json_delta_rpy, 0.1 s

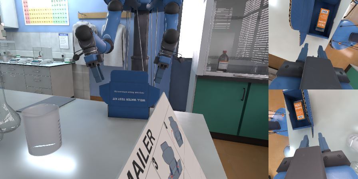R 623 -249 1006, 2 31 -95, 99 -11 -2, 36. L 603 43 1002, 4 -23 -97, -100 7 -6, 36. Base. Camera 1396 -112 1167, -96 4 -26, 4 100 3

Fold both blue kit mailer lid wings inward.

{"left": {"position": {"x": 14.5, "y": -1.5, "z": 1.1}, "rotation": {"roll": -1.2, "pitch": 1.4, "yaw": -0.7}}}
